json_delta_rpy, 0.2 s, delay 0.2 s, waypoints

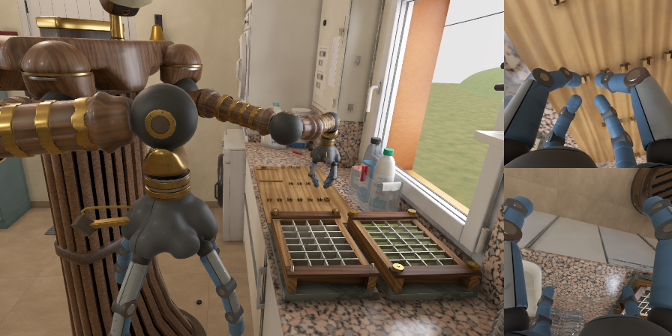R 615 -469 323, 0 0 -100, 0 100 0, 195, tips 0 -110 179, 109 0 179, 0 109 179, -109 0 179. L 569 605 115, -1 -1 -100, -50 -86 1, 36, tips 0 28 179, 27 0 179, 0 -28 179, -28 0 179. Base. Camera 895 -788 697, -41 84 -35, 89 45 4

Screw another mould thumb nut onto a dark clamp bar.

{"right": {"position": {"x": 0.2, "y": 0.5, "z": 0.3}, "rotation": {"roll": -0.1, "pitch": 0.0, "yaw": 0.0}, "ring": {"ring_x": 0.1, "ring_y": 0.0, "ring_z": 0.0}}, "left": {"position": {"x": 15.5, "y": 58.9, "z": -6.2}, "rotation": {"roll": 0.5, "pitch": -0.6, "yaw": 12.9}, "grip": 0.18, "thumb": {"thumb_x": 0.0, "thumb_y": 0.5, "thumb_z": -0.4}, "index": {"index_x": 0.1, "index_y": 0.1, "index_z": 0.1}, "middle": {"middle_x": 0.1, "middle_y": 0.0, "middle_z": 0.1}, "ring": {"ring_x": -0.1, "ring_y": 0.9, "ring_z": -0.4}}, "base": {"forward": -0.1, "left": 0.4, "turn_left": 0.0}}
